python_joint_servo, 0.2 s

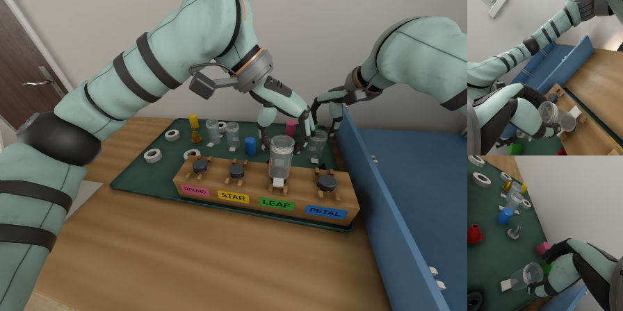R joints 105 51 -54 80 106 -89 44, 677 -85 958, 0 1 -100, 82 57 0, 49, tips 13 8 105, 18 70 106, 3 70 105. L joints 112 51 -52 93 143 -95 9, 514 11 1012, 0 0 -100, 2 100 0, 34, tips 13 -16 104, 18 -63 105, 3 -62 105. Torso joints 97. Base. Head 14 21. Camera 268 23 1198, 73 23 -64, 23 -97 -8
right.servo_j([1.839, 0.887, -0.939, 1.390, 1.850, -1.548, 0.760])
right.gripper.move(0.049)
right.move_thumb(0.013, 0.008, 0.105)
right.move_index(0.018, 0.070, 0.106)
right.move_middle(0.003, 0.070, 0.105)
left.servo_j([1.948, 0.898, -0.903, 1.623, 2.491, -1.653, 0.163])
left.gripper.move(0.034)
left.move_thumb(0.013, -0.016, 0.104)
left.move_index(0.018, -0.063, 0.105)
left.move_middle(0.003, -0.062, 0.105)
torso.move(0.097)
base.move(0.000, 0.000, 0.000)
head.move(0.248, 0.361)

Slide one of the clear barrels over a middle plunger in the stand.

left.servo_j([1.947, 0.887, -0.902, 1.607, 2.501, -1.664, 0.145])
left.gripper.move(0.018)
left.move_thumb(0.014, -0.029, 0.102)
left.move_index(0.017, -0.055, 0.104)
left.move_middle(0.003, -0.058, 0.104)
head.move(0.247, 0.359)
